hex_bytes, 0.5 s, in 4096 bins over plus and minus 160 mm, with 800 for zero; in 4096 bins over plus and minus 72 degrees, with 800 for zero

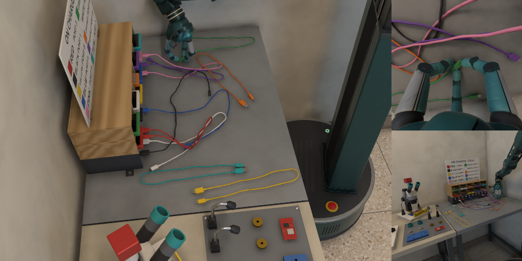R -112 1041 1166, -2 100 -6, -73 3 68, 18, tips 0 -16 153, 18 10 151, -14 8 152. Base. Camera 1058, -5 78 62, 100 6 0

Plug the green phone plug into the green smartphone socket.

80680078E800800800E1E800800800800800800800800800800800800
